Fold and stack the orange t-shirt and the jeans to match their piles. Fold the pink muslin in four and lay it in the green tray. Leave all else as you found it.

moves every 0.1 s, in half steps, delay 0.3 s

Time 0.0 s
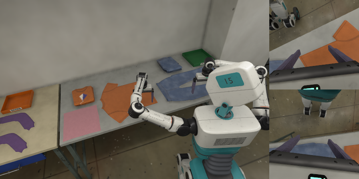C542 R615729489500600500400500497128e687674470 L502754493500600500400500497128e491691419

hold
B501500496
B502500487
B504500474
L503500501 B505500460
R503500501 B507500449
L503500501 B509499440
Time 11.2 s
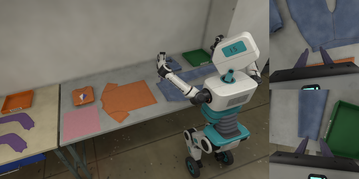C542 R695767644501600501465499594050e731705577 L547767580498600500528501404051e544687506

R500532500 L500532500
hold
L500500500
hold
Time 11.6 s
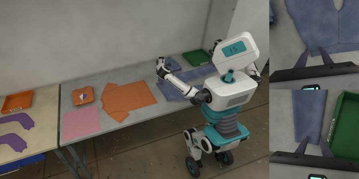C542 R695778644500600500469500595050e732710578 L547778580500600499532499405051e542691508

R500500500
R500502500 L500502500
R500506500 L500506500
R500506500 L500508500
R500506500 L500508500
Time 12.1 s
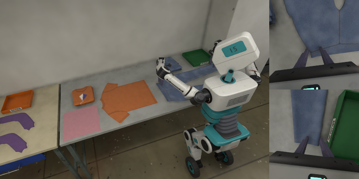C542 R695778644500600500468500595050e732710578 L547779580500600500532500405051e542692508

R500506500 L500506500
L500506500
R500502500
hold
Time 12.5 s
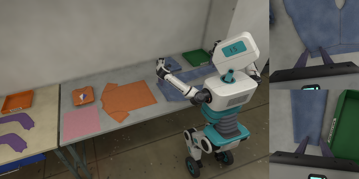C542 R695780644500600500468500595050e733710578 L547780580500600500532500405051e542692508

L500504500
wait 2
R500504500
R500506500
R500506500 L500506500
R500506500
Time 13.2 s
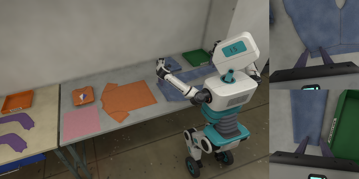C542 R695780644500600500468500595050e733711578 L547780580500600500532500405051e542692508

R500508500
R500508500500500500493 L502506499500500500492
R501508497 L501506497
R502508495500500500490 L502506495500500500490
R502510495500500500490 L501506496502500499492
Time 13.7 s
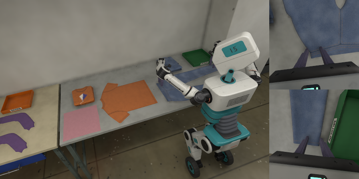C542 R695781644500600500468500595050e733711578 L547780580500600500532500405051e542692508

R502510495500500500490 L501506496502500499490
R502508495500500500490 L501508496
R502508495500500500490 L501508496500500500490
R503508497500500500490 L502510493
